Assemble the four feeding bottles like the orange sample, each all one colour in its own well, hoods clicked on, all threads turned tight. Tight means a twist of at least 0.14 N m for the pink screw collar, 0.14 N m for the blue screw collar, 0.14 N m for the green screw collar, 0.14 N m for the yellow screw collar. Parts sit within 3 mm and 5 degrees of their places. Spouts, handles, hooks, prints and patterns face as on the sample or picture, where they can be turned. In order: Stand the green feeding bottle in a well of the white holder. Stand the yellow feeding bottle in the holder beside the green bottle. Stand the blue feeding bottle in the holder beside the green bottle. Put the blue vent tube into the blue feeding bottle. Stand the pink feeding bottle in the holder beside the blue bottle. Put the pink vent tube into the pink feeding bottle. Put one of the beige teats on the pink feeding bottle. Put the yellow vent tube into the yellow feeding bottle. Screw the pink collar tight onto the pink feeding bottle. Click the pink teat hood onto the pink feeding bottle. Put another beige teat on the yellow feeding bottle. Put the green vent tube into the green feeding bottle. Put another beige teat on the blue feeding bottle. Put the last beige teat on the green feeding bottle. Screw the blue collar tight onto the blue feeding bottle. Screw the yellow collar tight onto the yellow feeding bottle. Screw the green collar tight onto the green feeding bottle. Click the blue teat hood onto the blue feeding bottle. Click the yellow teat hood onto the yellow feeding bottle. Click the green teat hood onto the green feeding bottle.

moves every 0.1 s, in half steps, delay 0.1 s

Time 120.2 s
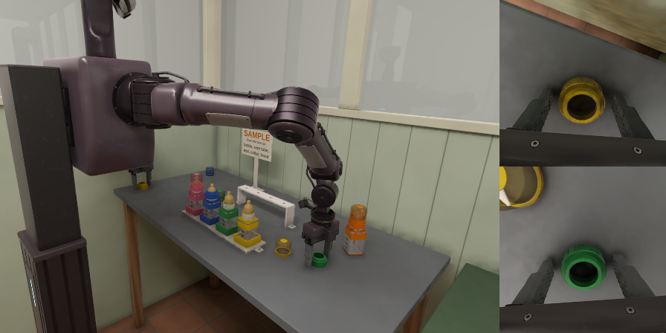C516 R553628447500600500582500557066e518514397 L370628593500600500553500584069e323513557

hold
hold
hold
R499490498 L499488498
R499472498500500500490 L499470498500500500490
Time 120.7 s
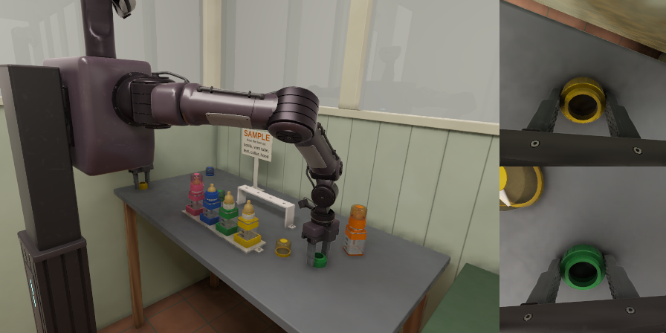C516 R553628447500600500582500557050e518514397 L370628593500600500554500584050e323513557

R499444498 L497442499
R499414498e494468477 L498414496
R497410499 L498412496
R497432497 L497432497
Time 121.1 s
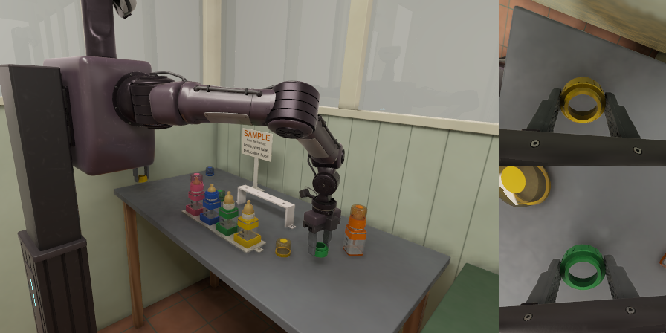C516 R553616447500600500582500557050e516510393 L370616593500600501553500585050e318512553

R498464496 L497462499
R500486500
R500498500 L502498499
hold
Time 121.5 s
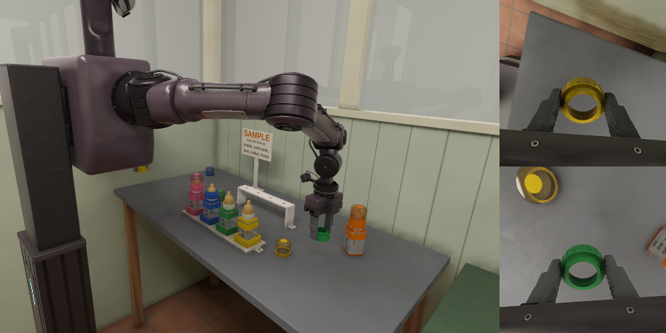C516 R553606447500600500582500557050e515508390 L370606593500600500553500584050e315511552

hold
L497498497
hold
R498498496 L499498498
